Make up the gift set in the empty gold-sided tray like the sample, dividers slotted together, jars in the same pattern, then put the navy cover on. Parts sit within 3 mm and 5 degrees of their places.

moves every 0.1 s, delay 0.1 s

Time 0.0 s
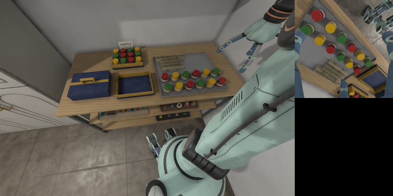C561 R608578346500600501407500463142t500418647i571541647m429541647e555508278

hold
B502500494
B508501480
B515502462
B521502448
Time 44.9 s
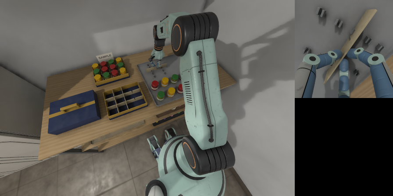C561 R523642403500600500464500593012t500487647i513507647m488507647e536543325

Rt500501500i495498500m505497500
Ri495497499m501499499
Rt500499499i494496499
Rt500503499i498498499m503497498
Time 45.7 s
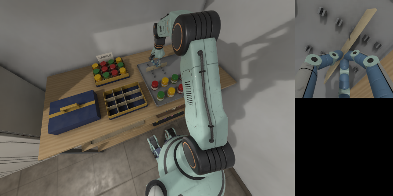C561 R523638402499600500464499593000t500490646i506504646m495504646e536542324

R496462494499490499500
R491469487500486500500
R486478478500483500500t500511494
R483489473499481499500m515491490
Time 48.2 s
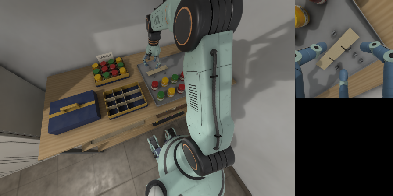C561 R513625389501600499437501578069t500457647i537521647m463521647e533529312

R508521513501514500500
R505524508501509500500
R502518504
R501508501500501500500
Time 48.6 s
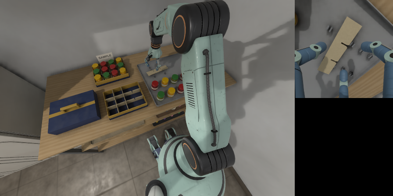C561 R517634395500600500455500589072t500456647i538522647m462521647e534535318

hold
hold
R500502500
R500510500
R499518499
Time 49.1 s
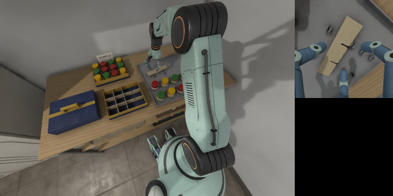C561 R517636395500600500456500590072t500456647i538522647m462521647e534536319

R499520499
R500517500
R500514500
R500512500
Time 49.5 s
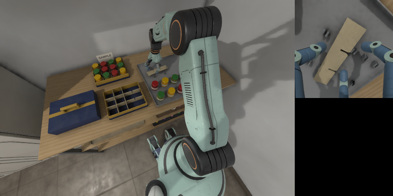C561 R517644395500600500456500590072t500456647i538522647m462521647e533539321

hold
hold
R500500500
hold
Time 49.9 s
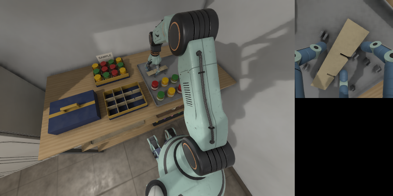C561 R517647395500600500456500590072t500456647i538522647m462521647e533540322

Rt500505500i495498500m505498500
hold
Rt500505500i495498500m505498500
Rt500505500i496497500m505497500
Rt500505500i496497500m505497500
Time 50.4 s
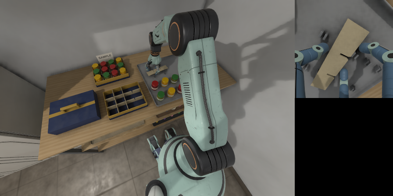C561 R517647395500600500456500590063t500461647i534520647m466520647e533540322

Rt500505500i495497500m505497500
Rt500501500i495497500m505497500
Ri495497500m500499500
Rt500503499i498498499m503498499
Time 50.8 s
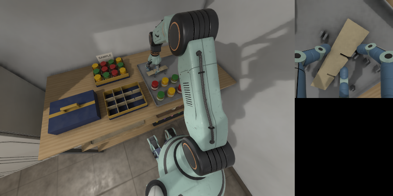C561 R517647395500600500456500590054t500464647i530518647m470518647e533540322

Rt500508498i496497498m506496497
Rt500511497i492495497m511493496
Rt500511497i491493496m510492496
Ri490493497m509493497
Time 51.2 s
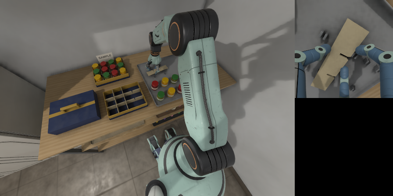C561 R517647395500600500456500590049t500465646i527517646m474517646e533540322

R500498500i494493498
R500495500i497494499m503494499
R500493500t500506499i501497500m500497500
R500490500t500505500i499497500m501497500
